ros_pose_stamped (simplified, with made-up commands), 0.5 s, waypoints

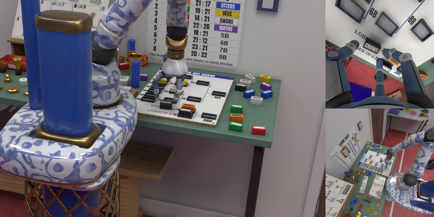R 285 -195 62, 0 0 -100, 12 -99 0, 46, tips 0 -60 147, 14 8 147, -14 8 146. Base. Camera -1269 -551 764, 88 22 -43, 26 -96 4
pose: {position: {x: 0.2849, y: -0.1950, z: 0.0616}, orientation: {x: -0.998, y: -0.059, z: 0.002, w: 0.000}}
gripper: {position: 0.0461}
thumb: {thumb_x: 0.0000, thumb_y: -0.0602, thumb_z: 0.1469}
index: {index_x: 0.0145, index_y: 0.0079, index_z: 0.1466}
middle: {middle_x: -0.0143, middle_y: 0.0081, middle_z: 0.1465}
base: {forward: 0.0000, left: 0.0000, turn_left: 0.000}

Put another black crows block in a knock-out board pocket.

pose: {position: {x: 0.2849, y: -0.1950, z: 0.0496}, orientation: {x: -0.998, y: -0.060, z: 0.002, w: 0.000}}
gripper: {position: 0.0445}
thumb: {thumb_x: 0.0000, thumb_y: -0.0600, thumb_z: 0.1470}
index: {index_x: 0.0131, index_y: 0.0072, index_z: 0.1466}
middle: {middle_x: -0.0129, middle_y: 0.0075, middle_z: 0.1464}
base: {forward: -0.0002, left: 0.0000, turn_left: 0.000}
